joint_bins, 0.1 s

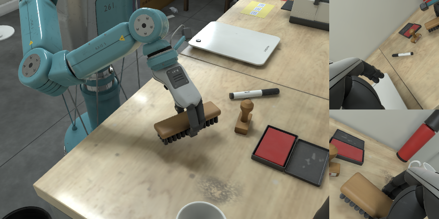R joints 66 43 -33 95 34 -95 55, 630 -346 60, 5 9 -99, 86 -50 0, 38, tips 15 18 124, 21 71 125, 4 71 126. L joints 134 12 -83 114 88 -97 102, 409 -18 217, 0 0 -100, -100 0 0, 96, tips 15 12 123, 21 -106 124, 4 -106 125. Torso joints 214. Camera 859 -797 536, -41 63 -66, 85 53 -1

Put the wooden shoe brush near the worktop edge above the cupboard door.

128 129 127 133 130 126 130 61 128 128 128 128 128 128 128 128 128 128 128 128 128 128 128 128 255 128 128 128 128 128 128 128 128 128 127
